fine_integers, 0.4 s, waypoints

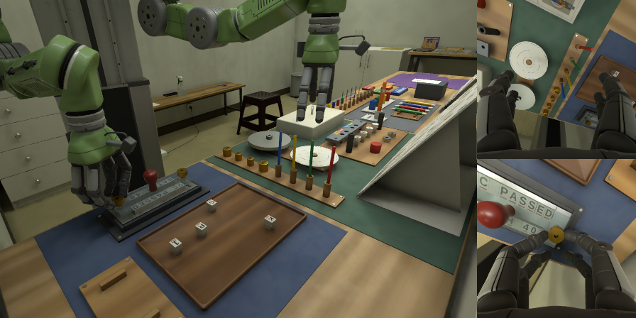R 352 -86 863, 0 0 -100, 66 -75 0, 21, tips 18 -18 147, 18 19 147, -18 16 146, -18 -16 146. L 466 364 996, 0 0 -100, 57 -82 0, 126, tips 18 74 147, 18 -74 147, -18 -74 147, -18 74 147. Base. Camera 883 -100 1172, -76 46 -45, 53 85 -3
35217,-8581,86277,29370,11067,-52,2124,1837,-1847,14703,1842,1877,14719,-1842,1579,14624,-1842,-1572,14630,46557,36404,99560,-29950,-9443,1,12610,1842,7400,14658,1842,-7406,14655,-1842,-7406,14655,-1842,7407,14654,0,0,0

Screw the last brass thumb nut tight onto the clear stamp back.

34842,-7706,86260,31244,2344,-19,307,1833,745,13395,1842,-1732,12744,-1842,-1435,12995,-1842,1423,13008,46573,36415,99553,-29981,-9432,-75,12610,1842,7401,14657,1842,-7409,14653,-1842,-7409,14653,-1842,7409,14653,-1,-32,-4
